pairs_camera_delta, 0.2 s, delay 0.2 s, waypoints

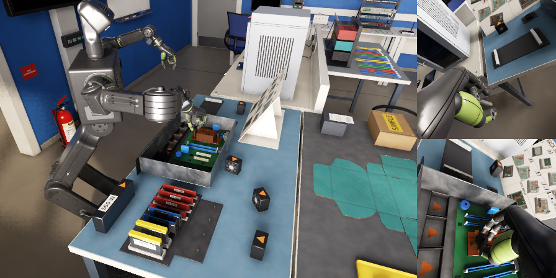R -63 -57 1273, -2 83 56, 71 -39 59, 14, tips 14 31 124, 24 62 126, 5 59 124, -10 40 61, -21 40 55. L -232 -424 1616, -3 83 56, -100 -5 3, 15, tips 15 -26 124, 15 -68 125, 6 -43 74, -10 -40 66, -21 -39 59. Base. Camera 745, 3 -83 -56

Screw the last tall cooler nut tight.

R: position x=-1 y=+0 z=+0 rotation rx=-0.7 ry=+20.0 rz=+13.4 grip=-13 thumb thumb_x=+6 thumb_y=+28 thumb_z=-11 index index_x=-4 index_y=-18 index_z=-7 middle middle_x=+0 middle_y=-10 middle_z=-4 ring ring_x=+0 ring_y=+1 ring_z=-4 little little_x=+0 little_y=+1 little_z=-3 | L: position x=+1 y=+0 z=+0 grip=+1 thumb thumb_x=+0 thumb_y=+1 thumb_z=+0 index index_x=+0 index_y=+0 index_z=+0 middle middle_x=+0 middle_y=+0 middle_z=-1 ring ring_x=+0 ring_y=+0 ring_z=+0 little little_x=+1 little_y=+0 little_z=-1 | base forward=+0 left=+0 turn_left=+0.0
